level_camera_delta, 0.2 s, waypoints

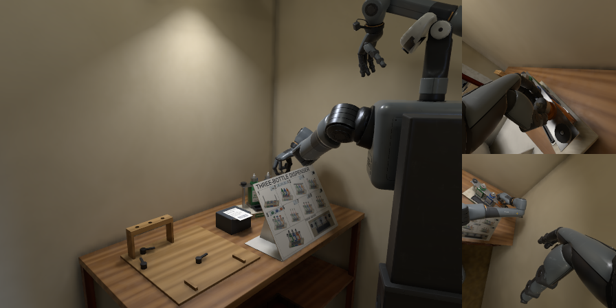R 540 -38 1251, 36 92 -18, -11 23 97, 96, tips 17 -13 122, 29 106 123, 6 107 125, -18 107 121. L 261 466 1577, -1 100 -1, 99 1 17, 27, tips 17 -27 123, 26 -73 124, 6 -68 124, -13 -40 64. Base. Camera 653, 0 23 97, 100 1 0

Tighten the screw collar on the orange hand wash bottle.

R500500500t500500500i500500500m500500500r500500500 L499500501500538500485t501490498i500506499m500506498r500500497 B500500500
